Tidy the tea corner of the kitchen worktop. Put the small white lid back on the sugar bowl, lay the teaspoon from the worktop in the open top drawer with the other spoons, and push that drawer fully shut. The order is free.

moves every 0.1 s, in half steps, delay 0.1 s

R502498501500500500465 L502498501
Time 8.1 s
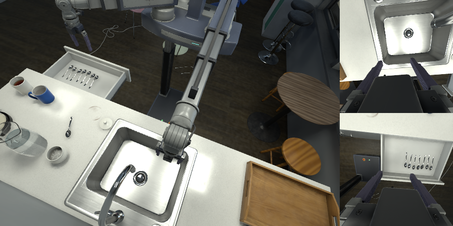C560 R392668447500600500407500536080e415605456 L518668287500600500407500536080e527605310

R508498486496500500500 L523498507497496501500
R517498462490498505500 L555498519492490503500
R528496438484498507500 L589498530488484504500
R534494428482498508500 L608496537485482505500
R534492423480498507500 L616496538483480504500
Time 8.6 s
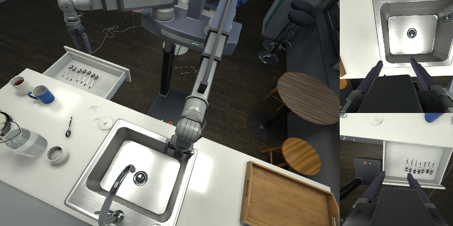C560 R395668439497600494406500535059e419605454 L529668291498600495405500530080e536605316

R532492422480496507500 L616494538483478504500
R533490425480496507500 L615494540484478502500
R534488423478498507500 L618492539484478502500
R534486423478498507500 L618492539482480502500
R534486423478498507500 L618490539482478502500
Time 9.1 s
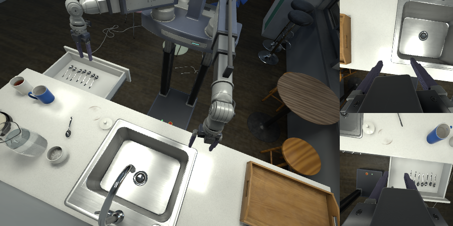C560 R402666421492597478406500534045e428605448 L556667300497598481401500513080e560605334

R534484423478496507500 L617490541483478500500
R533482425478496507500 L615488540483478500500
R533480427478498507500 L616486538484480498500
R533476425477498508500 L620486540484478498500
R533474425477498508500 L620486540484478498500
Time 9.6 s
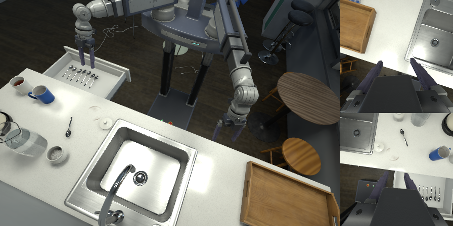C560 R409663405488592463405500531045e437605442 L581665308500595469400500497080e581605352

R533474425476498508500 L620484540482478497500
R533472427476498506500 L618484539482478495500
R532470429476498506500 L617482541482478495500
R532468429476498506500 L617480541482478495500
R532466429476498508500 L619480542482478495500
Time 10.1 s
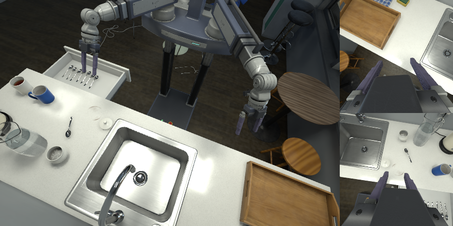C560 R418657386483582445405500530045e446605437 L611661318510589456402500478080e599605369

R532464429476498508500 L620480540483478494500
R531462431476498508500 L618478539483478494500
R533462431476498506500 L616478538484478492500
R533460431476498506500 L614476538486478492500
R529462436478498507500 L608478536486480492500
